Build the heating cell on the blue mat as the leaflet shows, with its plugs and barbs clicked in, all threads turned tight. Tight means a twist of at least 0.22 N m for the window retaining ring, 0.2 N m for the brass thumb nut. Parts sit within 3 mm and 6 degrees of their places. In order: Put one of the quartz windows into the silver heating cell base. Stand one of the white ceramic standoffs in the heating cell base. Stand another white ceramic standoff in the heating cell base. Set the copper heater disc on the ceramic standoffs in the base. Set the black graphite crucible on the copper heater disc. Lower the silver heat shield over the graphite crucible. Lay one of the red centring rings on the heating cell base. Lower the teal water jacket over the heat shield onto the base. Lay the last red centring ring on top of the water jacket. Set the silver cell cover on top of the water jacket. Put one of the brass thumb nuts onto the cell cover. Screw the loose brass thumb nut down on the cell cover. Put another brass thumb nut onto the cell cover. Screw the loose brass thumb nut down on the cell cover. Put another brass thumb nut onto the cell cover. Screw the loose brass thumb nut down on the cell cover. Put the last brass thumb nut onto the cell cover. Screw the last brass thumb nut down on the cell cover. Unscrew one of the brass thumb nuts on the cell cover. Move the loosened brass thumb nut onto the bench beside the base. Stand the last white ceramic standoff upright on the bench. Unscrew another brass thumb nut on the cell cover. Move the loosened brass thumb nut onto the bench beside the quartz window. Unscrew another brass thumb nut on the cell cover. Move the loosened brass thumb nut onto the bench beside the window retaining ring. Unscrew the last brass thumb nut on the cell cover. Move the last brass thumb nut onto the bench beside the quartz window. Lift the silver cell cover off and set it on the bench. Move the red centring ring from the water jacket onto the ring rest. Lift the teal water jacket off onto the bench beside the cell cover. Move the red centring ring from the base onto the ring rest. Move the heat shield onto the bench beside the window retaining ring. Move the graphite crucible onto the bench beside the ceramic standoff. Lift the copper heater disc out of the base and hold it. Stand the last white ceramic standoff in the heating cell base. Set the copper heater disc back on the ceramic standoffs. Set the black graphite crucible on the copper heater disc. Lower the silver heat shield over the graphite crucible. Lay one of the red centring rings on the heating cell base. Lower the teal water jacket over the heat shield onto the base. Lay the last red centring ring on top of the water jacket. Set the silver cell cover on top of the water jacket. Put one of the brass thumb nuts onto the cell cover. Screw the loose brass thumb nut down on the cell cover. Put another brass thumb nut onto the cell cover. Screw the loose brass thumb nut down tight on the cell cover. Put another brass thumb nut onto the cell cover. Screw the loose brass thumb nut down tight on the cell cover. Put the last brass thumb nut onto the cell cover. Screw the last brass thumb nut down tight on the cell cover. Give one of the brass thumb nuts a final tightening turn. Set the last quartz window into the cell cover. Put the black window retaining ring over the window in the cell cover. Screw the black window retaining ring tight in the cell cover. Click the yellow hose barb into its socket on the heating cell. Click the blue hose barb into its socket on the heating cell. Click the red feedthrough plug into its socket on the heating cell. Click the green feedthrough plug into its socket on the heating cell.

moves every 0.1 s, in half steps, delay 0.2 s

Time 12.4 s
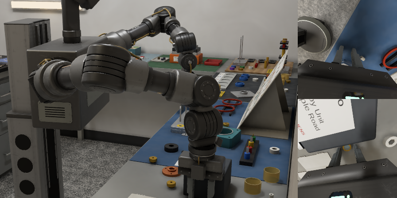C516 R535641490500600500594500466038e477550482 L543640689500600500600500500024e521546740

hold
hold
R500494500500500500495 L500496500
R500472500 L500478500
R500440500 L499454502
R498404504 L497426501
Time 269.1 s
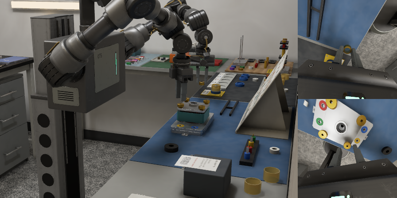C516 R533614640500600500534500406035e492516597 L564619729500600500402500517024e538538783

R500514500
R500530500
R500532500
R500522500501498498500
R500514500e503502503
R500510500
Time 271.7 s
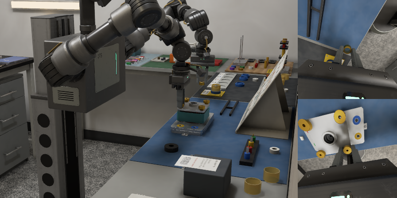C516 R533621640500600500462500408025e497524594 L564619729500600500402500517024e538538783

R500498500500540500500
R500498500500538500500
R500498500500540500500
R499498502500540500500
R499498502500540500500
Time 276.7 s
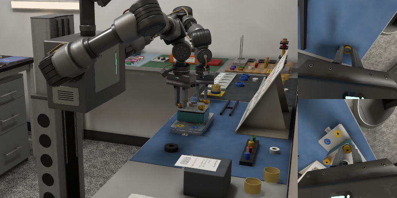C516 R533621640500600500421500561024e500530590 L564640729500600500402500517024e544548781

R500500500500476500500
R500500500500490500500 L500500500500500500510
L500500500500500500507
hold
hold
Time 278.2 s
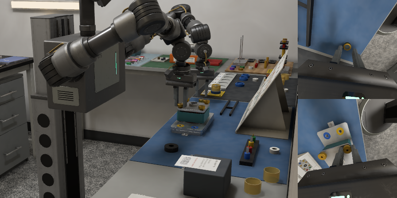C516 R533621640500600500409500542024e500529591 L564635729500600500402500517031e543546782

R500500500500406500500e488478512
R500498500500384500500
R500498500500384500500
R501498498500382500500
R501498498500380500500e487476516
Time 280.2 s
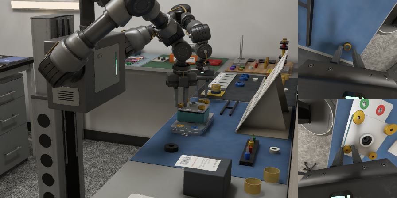C516 R533620640500600500593500537025e492515602 L564635729500600500402500517031e543546782

R500498500500390500500
R500498500500428500500
R500498500500468500510
R500498500500494500500
R500498500500510500500
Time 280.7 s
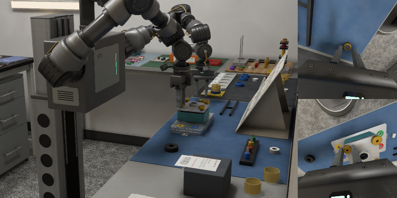C516 R533620640500600500541500591025e491514604 L564635729500600500402500517031e543546782

R498500499500550500500
R498500499500592500500
R500500500500614500500
R500500500500616500500
R500500500500616500500
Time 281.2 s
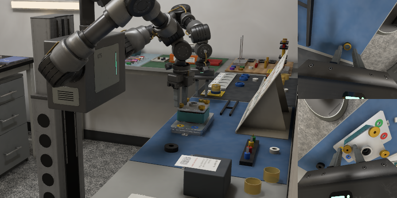C516 R533620640500600500583500556035e492516601 L564635729500600500402500517031e543546782

R500500500500616500500
R500500500500616500500
R500500500500616500500
R500500500500618500500e511518485
R500500500500618500500
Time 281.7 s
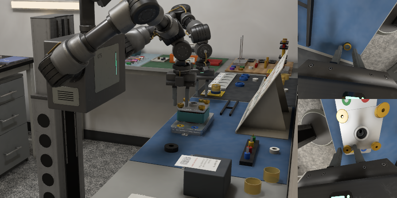C516 R533620640500600500590500456035e496522595 L564635729500600500402500517031e543546782

R498500499500616500500
R498500499500616500500
R500500500500616500500e510518491
R500500500500616500500
R499500502500616500500
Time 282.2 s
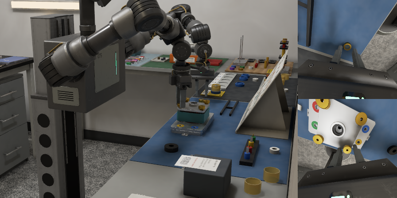C516 R533620640500600500505500400035e499527591 L564635729500600500402500517031e543546782

R500500500500618500500
R500500500500616500500e509518495
R498500499500616500500
R498500499500616500500e502502501
R500500500500618500500e499498502
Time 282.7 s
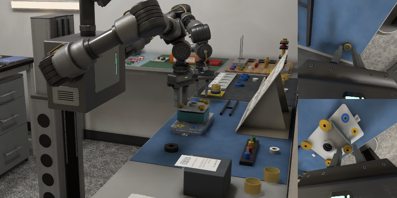C516 R533620640501600500415501447035e501533589 L564635729500600500402500517031e543546782

R500500500499616502500
R500500500502616501500e500500500
R500500500500616500500
R498500499500618500500e500500500
R499500502500618500500e497496501
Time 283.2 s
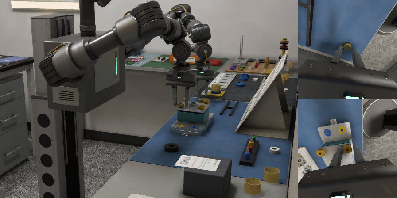C516 R533620640500600500412500547035e502533589 L564635729500600500402500517031e543546782

R500500500500608500487
R500498500500570500500
R501500498502530501500
hold
hold
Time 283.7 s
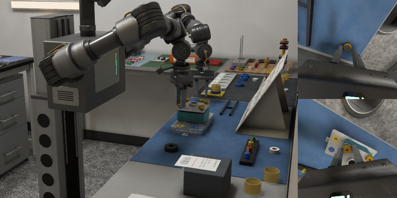C516 R533620640500600500468500595025e502534589 L564635729500600500402500517031e543546782

hold
R498500499500500500495
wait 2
R498500499500454500500e494486508
R498500499500406500500
R498500499498384499500
R498500499498382499500e490478513
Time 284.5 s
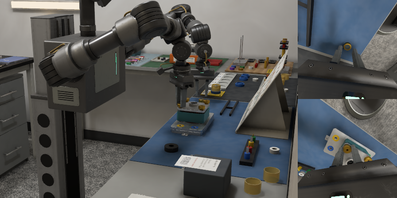C516 R533620640500600501440500580025e501532589 L564635729500600500402500517031e543546782

R500500500500382500500
R500500500500384500500
R500500500500384500500e488476514
R501500498500386500500
R501500498501384498500
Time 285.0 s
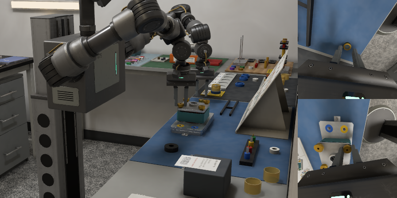C516 R532620640500600500401500487025e498527592 L564635729500600500402500517031e543546782

R501500498499384497500e488476514
R501500498499382497500
R501500498500384500500
R500500500500384500500e488480519
R500500500500382500500
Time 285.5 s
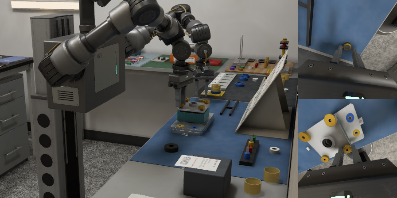C516 R532620640500600500462500407025e496521596 L564635729500600500402500517031e543546782

R502500501501384498500
R502500501501384498500e487480521
R502500501500384500500
R502500501500384500500
R502500501501382498500e494494508
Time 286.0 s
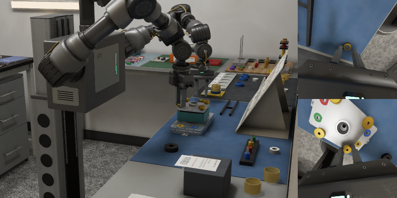C516 R532620640500600500562500422025e492516601 L564635729500600500402500517031e543546782

R502500501501382498500
R500500500501384498500e501502498
R500500500500384500500 L500500500
R500500500500384500500e504504495
R499500502500384500500
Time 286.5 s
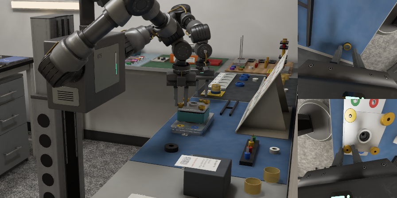C516 R533620640500600500599500517025e491515603 L564635729500600500402500517031e543546782

R499500502500384500500e501500498
R499500502500390500500
R499500502500430500500
R500500500500468500510
R500500500500494500500
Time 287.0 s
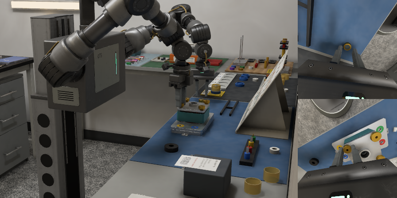C516 R533620640500600500546500589025e491514604 L564635729500600500402500517031e543546782

R500500500500510500500
R500498500500552500500
R500498500500592500500
R498500499500612500500
R498502499500614500500
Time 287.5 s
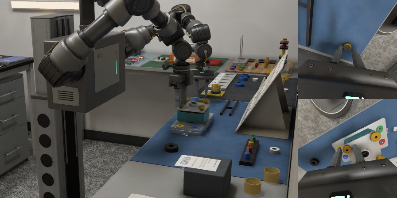C516 R533620640500600500571500570035e492516602 L564635729500600500402500517031e543546782

R500500500500616500500
R500500500500616500500
R500500500500616500500
R500500500500616500500
R500500500500618500500e508516486
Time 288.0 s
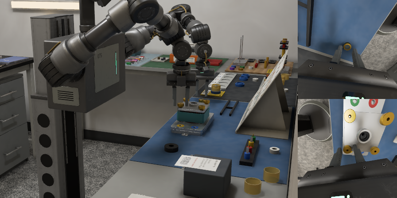C516 R533620640500600500596500474035e496521596 L564635729500600500402500517031e543546782

R500500500500616500500
R500500500500616500500
R498500499500616500500
R498500499500618500500
R500500500500616500500e508516490
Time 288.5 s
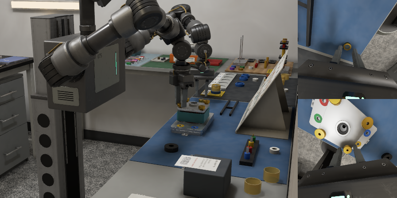C516 R533620640500600500524500403035e498527592 L564635729500600500402500517031e543546782

R500500500500616500500
R500500500500616500500
R500500500500614500500
R500500500499618502500e509516495
R500500500499618502500e499498502
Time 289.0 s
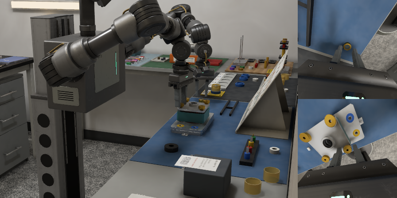C516 R533620640501600500427501431035e501532589 L564635729500600500402500517031e543546782

R500500500500616500500
R498500499500616500500e500500500
R498500499500616500500e497494503
R500500500500618500500
R499498502500616500500e499498502
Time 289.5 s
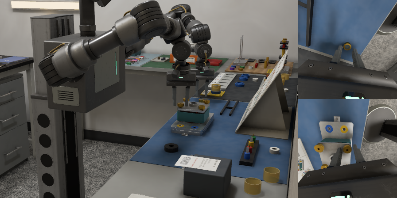C516 R533620640500600500405500531035e501532589 L564635729500600500402500517031e543546782

R500498500500616500500e499496502
R501500498500610500486
R500500500502570501500
R500500500502530501500
R498500499500508500500
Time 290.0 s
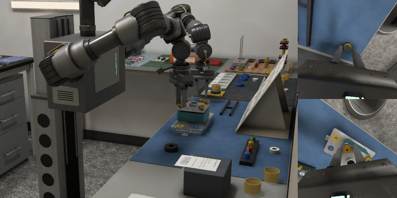C516 R533620640500600500468500595029e502534589 L564635729500600500402500517031e543546782

hold
hold
R498500499500498500496
hold
hold
R498500499500454500500e495488507
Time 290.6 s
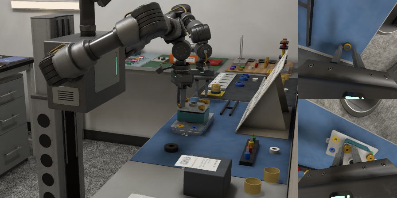C516 R533620640501600500471500596025e502534588 L564635729500600500402500517031e543546782

R498500499500406500500
R498500499500384500500
R498500499498384499500e490478513
R498500499498384499500
R500500500498384499500
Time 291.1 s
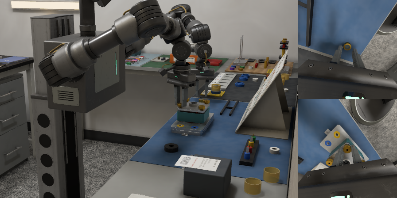C516 R533620640500600501419500559025e500530590 L564635729500600500402500517031e543546782

R501500498500382500500e489476515
R501500498500384500500
R501500498500384500500
R501500498498384499500
R501500498499382497500e486476518
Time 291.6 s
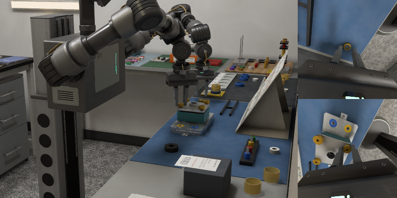C516 R532620640500600500409500459025e497525593 L564635729500600500402500517031e543546782

R501500498501384498500
R501500498500384500500
R502500501500384500500e487480521
R502500501500386500500
R502500501501384498500
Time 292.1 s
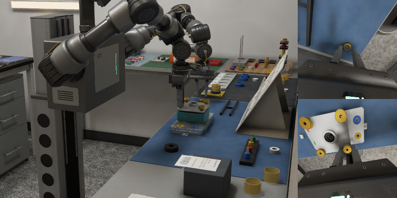C516 R532620640500600500492500400025e494519598 L564635729500600500402500517031e543546782

R502500501501382498500e487480521
R502500501500382500500
R502500501500384500500e493490512
R502500501501384498500
R502500501501384498500e501500498
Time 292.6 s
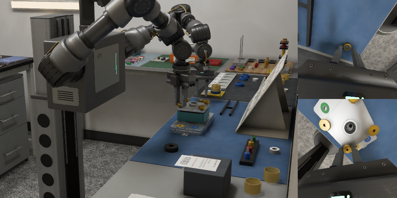C516 R532620640500600500583500444025e491515602 L564635729500600500402500517031e543546782

R499500502500384500500
R499500502500384500500e502504496
R499500502500382500500
R499500502500384500500
R499500502500390500500
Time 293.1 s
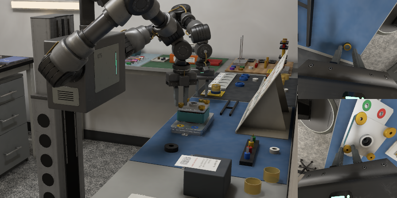C516 R533620640500600500590500544025e491515603 L564635729500600500402500517031e543546782

R499500502500430500500
R499500502500470500510
hold
R500500500500510500500
R500498500500552500500
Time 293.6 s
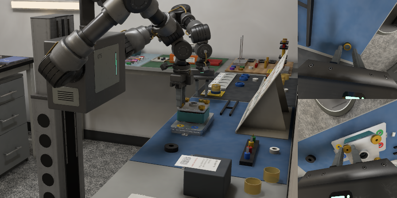C516 R533620640500600500545500590034e490513606 L564635729500600500402500517031e543546782

R501498498500592500500
R499500497500612500500
R498500499500616500500
R500500500500616500500
R500500500500616500500
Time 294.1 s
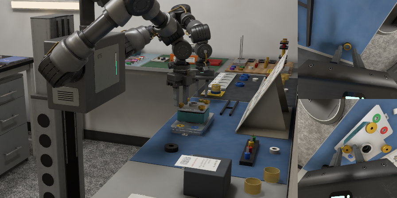C516 R533619640500600500590500543035e492516601 L564635729500600500402500517031e543546782

R500500500500616500500e512516481
R500500500500618500500
R500500500500616500500
R500500500500616500500e509518484
R500500500500616500500
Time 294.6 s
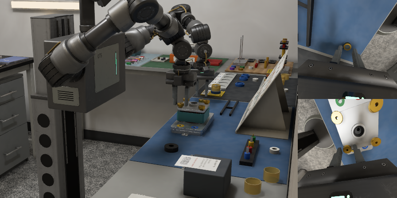C516 R533619640500600500582500442035e496522596 L564635729500600500402500517031e543546782

R498500499500618500500
R498500499500616500500
R500500500500616500500e511518489
R500500500500616500500
R500500500500616500500
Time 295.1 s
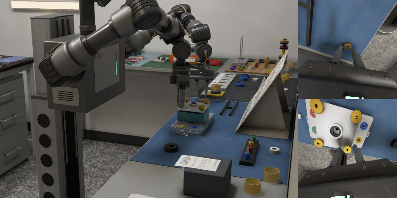C516 R533620640500600501490501400035e498527592 L564635729500600500402500517031e543546782

R500500500500616500500
R500500500499616502500e509518495
R498500499499616502500
R498500499500616500500e503506499
R500500500500616500500e499498502
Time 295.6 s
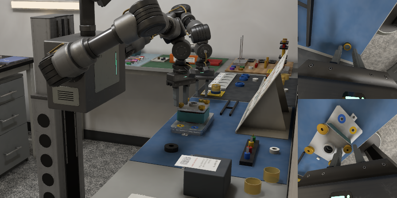C516 R533619640500600500408500460035e501532589 L564635729500600500402500517031e543546782

R500500500500614500500
R500500500500616500500e499498502
R500500500500616500500e499496502
R500500500500616500500
R500500500500610500487
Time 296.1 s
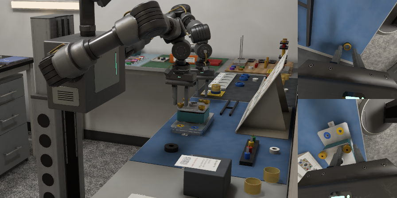C516 R533620640501600500420500560035e501532589 L564635729500600500402500517031e543546782

R501500498500572500500e502506496
R498500499502530501500
Re495490502
hold
hold
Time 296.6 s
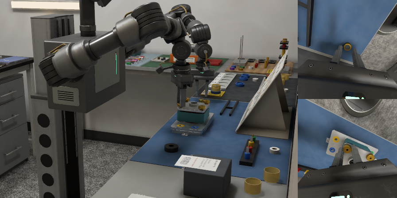C516 R533620640500600500473500596025e502533589 L564635729500600500402500517031e543546782

R498498499500500500495
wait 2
R498498499500452500500
R498498499500404500500
R498498499500384500500
R498498499500384500500e488476512
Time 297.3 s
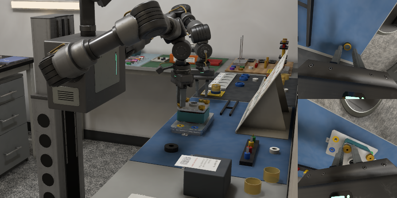C516 R533620640500600500452500588025e501532589 L564635729500600500402500517031e543546782

R498498499498386499500
R499498497498384499500
R499498497500384500500e488476512
R501498498500384500500
R501498498498384499500
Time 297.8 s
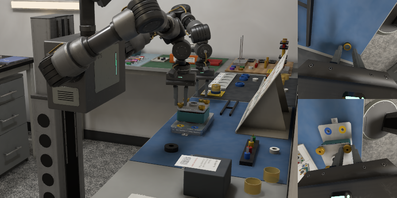C516 R533620640500600500400500501025e498526592 L564635729500600500402500517031e543546782

R501498498499384497500e487476516
R501498498501384498500
R501498498500384500500
R503498499500384500500e487478521
R503498499501384498500
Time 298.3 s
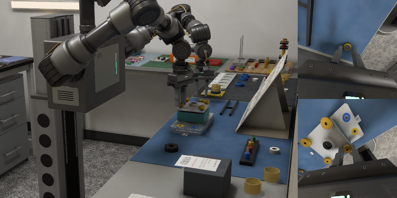C516 R532620640500600500450500414025e495521596 L564635729500600500402500517031e543546782

R503498499501384498500
R502498501501382498500
R502498501501384498500e486478524
R502498501501384498500
R502498501501384498500e494492510
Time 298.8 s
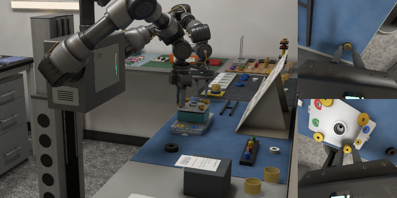C516 R532620640500600500551500414025e492516601 L564635729500600500402500517031e543546782

R502498501500382500500
R501498503500382500500e501502498
R501498503501382498500
R499498502500382500500e500502494
R499498502500382500500
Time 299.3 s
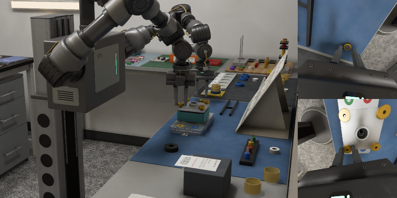C516 R533619640500600500600500501025e491514603 L564635729500600500402500517031e543546782

R499498502500384500500e499500497
R499498502500392500500
R499498502502428501500
R499498502502470501510
hold
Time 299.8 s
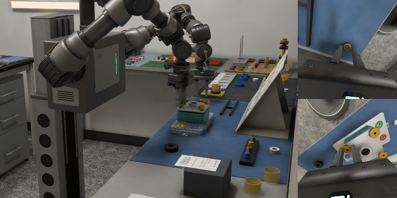C516 R533619640500600500552500585025e491514604 L564635729500600500402500517031e543546782

R497498501500510500500
R497498501500550500500
R500500500500592500500
R501500498500612500500
R501502498500616500500
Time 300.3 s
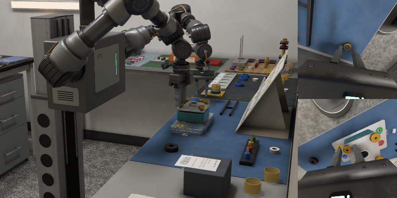C516 R532619640500600500567500575035e492515602 L564635729500600500402500517031e543546782

R500500500500616500500
R500500500500616500500
R500500500500614500500
R500500500500616500500e511516485
R500500500500618500500
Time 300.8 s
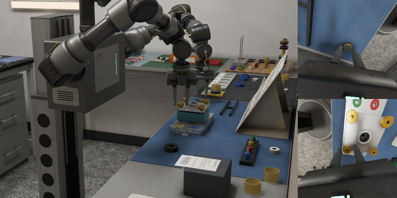C516 R533619640500600500598500480035e495521596 L564635729500600500402500517031e543546782

R498500499500616500500
R498500499500616500500
R500500500500618500500e508518490
R500500500500618500500
R500500500500616500500
